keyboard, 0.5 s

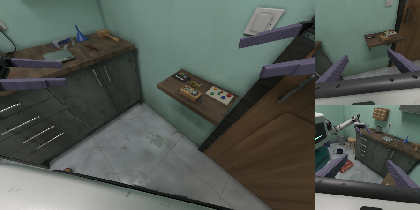R 232 111 254, -94 31 16, 16 -3 99, 128. L -337 203 320, 76 36 54, 59 -4 -81, 128. Camera 437, 0 76 65, 100 0 0

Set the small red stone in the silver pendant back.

R> d84 s37 e11 L> d82 w75 e11
